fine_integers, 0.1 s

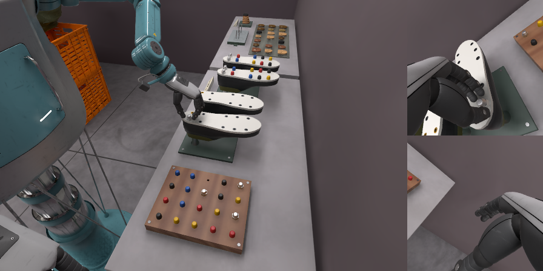R 407 -196 240, 0 0 -100, 100 0 0, 96, tips 15 -12 123, 21 106 124, 4 106 125. L 370 324 125, 0 -1 -100, -95 -30 1, 20, tips 15 -29 125, 24 -64 126, 6 -64 126. Base. Camera 627 -218 586, -26 68 -68, 94 34 -1
40675,-19631,24040,22210,22212,-3,9600,1502,-1199,12308,2122,10562,12426,404,10632,12533,37034,32433,12510,25249,-18567,-4,1980,1541,-2928,12464,2353,-6381,12564,596,-6435,12565,0,0,0

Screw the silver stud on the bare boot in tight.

40703,-19648,24012,22215,22218,0,9600,1500,-1198,12309,2123,10560,12426,403,10630,12534,37170,32409,12455,29223,-11553,-19,1980,1560,-2895,12464,2362,-6447,12567,596,-6428,12568,-1,1,0
